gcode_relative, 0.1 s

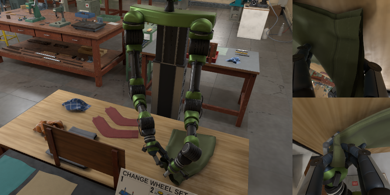R 624 214 884, 2 65 -76, -100 5 1, 0, tips 0 -8 146, 12 6 147, -12 7 148. L 612 250 825, -40 -24 -89, 82 -52 -23, 89, tips 0 26 145, 12 -80 144, -12 -80 144. Base. Camera 1465 406 1832, -79 -30 -53, -37 93 3

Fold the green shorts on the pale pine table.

T1 G91 G1 X0.5 Y-0.1 Z-1.1
T2 G91 G1 X0.0 Y3.5 Z0.7 A0.0 B0.4 C0.1 S88.5
